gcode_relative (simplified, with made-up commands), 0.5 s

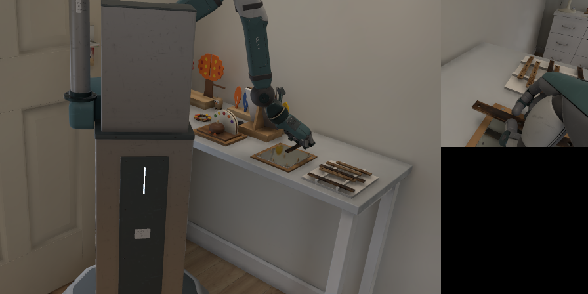R 22 -526 46, 44 -35 -83, -74 -66 -11, 2, tips 18 34 106, 18 59 108, 7 44 68. Base. Camera -1465 116 681, 90 -22 -39, -20 -97 9

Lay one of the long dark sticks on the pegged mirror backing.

G91 G1 X-23.8 Y5.2 Z1.2 A-1.0 B1.5 C-1.1 S0.0
M100 (base) 0.0 0.0 -0.1
